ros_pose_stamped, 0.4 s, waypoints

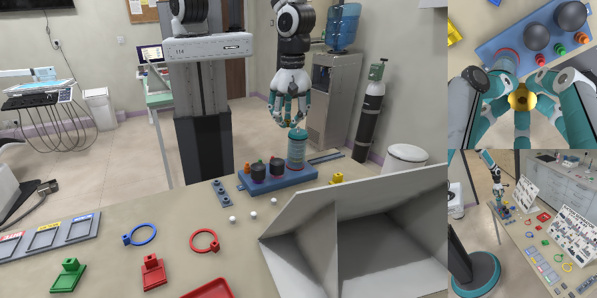R 466 245 1056, 0 -1 -100, -95 -30 1, 25, tips 0 -20 146, 19 -7 145, 12 16 145, -12 16 145, -19 -6 145. Base. Camera 1064 8 1319, -87 7 -48, 12 99 -7
pose: {position: {x: 0.4662, y: 0.2446, z: 1.0558}, orientation: {x: 0.806, y: -0.591, z: 0.000, w: 0.004}}
gripper: {position: 0.0246}
thumb: {thumb_x: 0.0000, thumb_y: -0.0203, thumb_z: 0.1458}
index: {index_x: 0.0189, index_y: -0.0067, index_z: 0.1454}
middle: {middle_x: 0.0123, middle_y: 0.0162, middle_z: 0.1454}
ring: {ring_x: -0.0120, ring_y: 0.0162, ring_z: 0.1451}
little: {little_x: -0.0190, little_y: -0.0061, little_z: 0.1450}
base: {forward: 0.0000, left: 0.0000, turn_left: 0.000}

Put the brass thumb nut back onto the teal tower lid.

pose: {position: {x: 0.4575, y: 0.2825, z: 1.0548}, orientation: {x: 0.832, y: -0.555, z: -0.001, w: -0.001}}
gripper: {position: 0.0103}
thumb: {thumb_x: 0.0000, thumb_y: -0.0113, thumb_z: 0.1408}
index: {index_x: 0.0071, index_y: -0.0033, index_z: 0.1394}
middle: {middle_x: 0.0043, middle_y: 0.0072, middle_z: 0.1394}
ring: {ring_x: -0.0050, ring_y: 0.0070, ring_z: 0.1397}
little: {little_x: -0.0070, little_y: -0.0041, little_z: 0.1390}
base: {forward: 0.0005, left: -0.0006, turn_left: 0.000}
